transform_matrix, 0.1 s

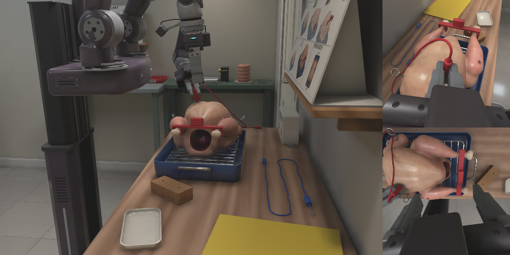R 324 -196 1145, 8 6 -99, 6 -100 -6, 94. L 311 -35 1058, 24 -84 -49, -96 -15 -22, 12. Base. Camera 362 -1220 1283, -5 96 -27, 100 5 -2
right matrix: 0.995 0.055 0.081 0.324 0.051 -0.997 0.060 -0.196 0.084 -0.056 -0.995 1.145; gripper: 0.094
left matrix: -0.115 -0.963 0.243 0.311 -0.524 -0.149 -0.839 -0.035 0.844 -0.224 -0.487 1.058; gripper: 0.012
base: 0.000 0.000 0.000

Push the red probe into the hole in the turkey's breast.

right matrix: 0.995 0.055 0.080 0.326 0.051 -0.997 0.060 -0.197 0.083 -0.056 -0.995 1.145
left matrix: -0.100 -0.965 0.240 0.315 -0.551 -0.147 -0.821 -0.036 0.828 -0.215 -0.518 1.044; gripper: 0.000
